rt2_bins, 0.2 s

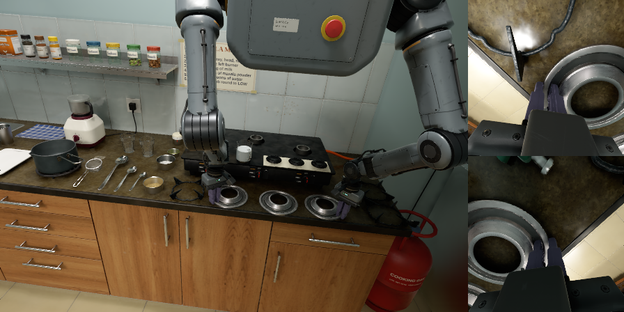R 167 -296 14, 0 1 -100, -64 -77 -1, 10. L 167 210 14, 0 0 -100, 64 -76 0, 11. Base. Camera -713 84 693, 88 6 -47, 10 -99 6

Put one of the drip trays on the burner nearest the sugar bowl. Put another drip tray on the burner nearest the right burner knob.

0 128 128 133 128 128 128 255 128 128 133 128 128 128 254 128 128 128
